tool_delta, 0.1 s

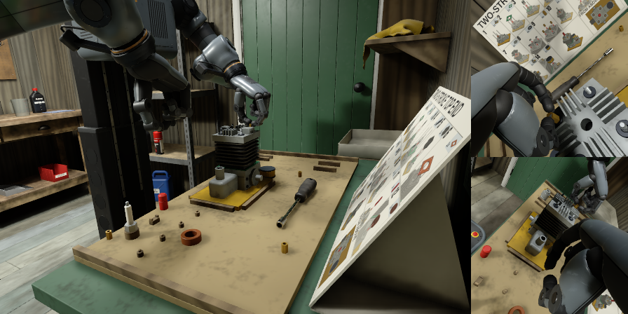R -131 85 511, 0 100 0, 49 0 87, 0, tips 17 34 107, 25 58 109, 6 44 75, -13 40 67. L 39 123 751, 0 100 0, -81 0 59, 0, tips 16 -36 107, 25 -57 109, 6 -44 68, -13 -41 59. Base. Camera 301, -1 26 96, 100 5 0

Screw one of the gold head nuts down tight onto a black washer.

R499500500t500500500i500500499m500501500r500500499 L500498502500500525500t505477486i498521485m500500497r500500499 B500500500
